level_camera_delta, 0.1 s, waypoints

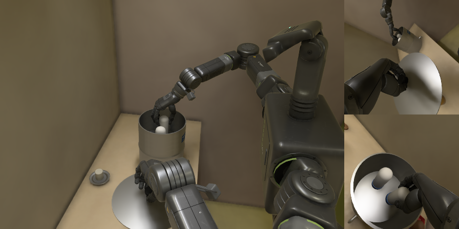R -8 644 952, -1 100 0, -98 -1 -18, 34, tips 15 23 124, 23 71 126, 4 72 126, -12 64 122, -28 66 109. L -33 546 474, -33 94 9, -2 8 -100, 18, tips 14 -32 124, 22 -64 126, 4 -66 125, -12 -60 122, -28 -63 110. Base. Camera 854, 2 54 84, 100 -4 0

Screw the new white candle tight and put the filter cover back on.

R499500500501499499489t500499500i500499500m500499500r500500500l500500500 L500499500500501500486t501489497i499509497m500502499r500500500l500500500 B501499500
